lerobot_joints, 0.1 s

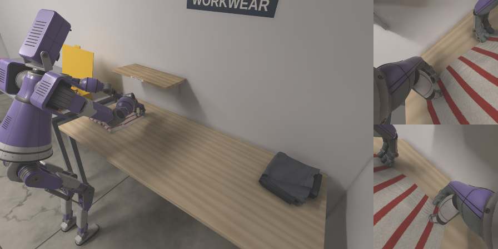R joints 70 14 -46 66 20 -62 33, 651 -80 815, 1 0 -100, 100 8 1, 27, tips 15 26 124, 21 69 125, 4 68 125, -13 68 122. L joints 91 26 -87 63 50 -43 41, 662 117 815, 1 -1 -100, -98 20 -1, 27, tips 15 -25 125, 21 -68 126, 4 -68 125, -12 -69 121. Torso joints 445. Base. Camera -371 -1121 1639, 74 42 -53, 53 -85 7
{"right_j1.pos": 70.2, "right_j2.pos": 13.6, "right_j3.pos": -45.8, "right_j4.pos": 66.4, "right_j5.pos": 19.9, "right_j6.pos": -62.0, "right_j7.pos": 32.6, "right_grip.pos": 28, "right_thumb_x.pos": 14.7, "right_thumb_y.pos": 26.2, "right_thumb_z.pos": 124.3, "right_index_x.pos": 21.0, "right_index_y.pos": 68.6, "right_index_z.pos": 125.3, "right_middle_x.pos": 4.1, "right_middle_y.pos": 68.4, "right_middle_z.pos": 124.9, "right_ring_x.pos": -12.7, "right_ring_y.pos": 67.6, "right_ring_z.pos": 121.7, "left_j1.pos": 91.2, "left_j2.pos": 26.2, "left_j3.pos": -87.1, "left_j4.pos": 63.5, "left_j5.pos": 49.9, "left_j6.pos": -42.6, "left_j7.pos": 41.1, "left_grip.pos": 28, "left_thumb_x.pos": 14.7, "left_thumb_y.pos": -25.3, "left_thumb_z.pos": 124.7, "left_index_x.pos": 21.2, "left_index_y.pos": -67.7, "left_index_z.pos": 125.7, "left_middle_x.pos": 4.3, "left_middle_y.pos": -67.6, "left_middle_z.pos": 125.4, "left_ring_x.pos": -12.2, "left_ring_y.pos": -68.5, "left_ring_z.pos": 121.4, "t1.pos": 444.7, "forward.pos": 0.0, "left.pos": 0.0, "turn_left.pos": 0.0}

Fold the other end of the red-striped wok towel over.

{"right_j1.pos": 69.5, "right_j2.pos": 14.0, "right_j3.pos": -45.9, "right_j4.pos": 67.4, "right_j5.pos": 19.6, "right_j6.pos": -62.4, "right_j7.pos": 33.0, "right_grip.pos": 21, "right_thumb_x.pos": 14.7, "right_thumb_y.pos": 29.9, "right_thumb_z.pos": 124.3, "right_index_x.pos": 21.0, "right_index_y.pos": 63.7, "right_index_z.pos": 125.3, "right_middle_x.pos": 4.1, "right_middle_y.pos": 64.4, "right_middle_z.pos": 124.9, "right_ring_x.pos": -12.7, "right_ring_y.pos": 62.6, "right_ring_z.pos": 121.7, "left_j1.pos": 90.7, "left_j2.pos": 26.7, "left_j3.pos": -87.2, "left_j4.pos": 64.5, "left_j5.pos": 49.3, "left_j6.pos": -42.9, "left_j7.pos": 41.9, "left_grip.pos": 17, "left_thumb_x.pos": 15.1, "left_thumb_y.pos": -31.4, "left_thumb_z.pos": 124.7, "left_index_x.pos": 21.2, "left_index_y.pos": -61.1, "left_index_z.pos": 125.8, "left_middle_x.pos": 4.3, "left_middle_y.pos": -62.5, "left_middle_z.pos": 125.5, "left_ring_x.pos": -12.2, "left_ring_y.pos": -64.0, "left_ring_z.pos": 121.4, "t1.pos": 444.4, "forward.pos": 0.0, "left.pos": 0.0, "turn_left.pos": 0.0}
